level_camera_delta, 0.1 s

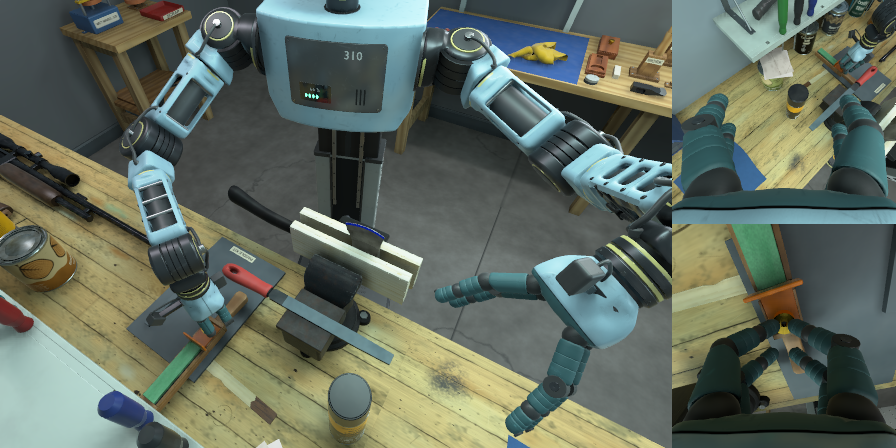R -255 692 315, 0 100 -1, -66 0 75, 7, tips 18 -12 129, 19 12 129, -19 13 130, -19 -14 130. L 152 365 131, -71 67 -23, -31 0 95, 112, tips 19 66 131, 19 -66 131, -19 -66 131, -19 66 131. Base. Camera 753, 0 77 64, 100 0 0

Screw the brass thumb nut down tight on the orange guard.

R505505491500566499510t500495502i500505502m500503501r500498501 L500500499m500500500r500500500 B500500500
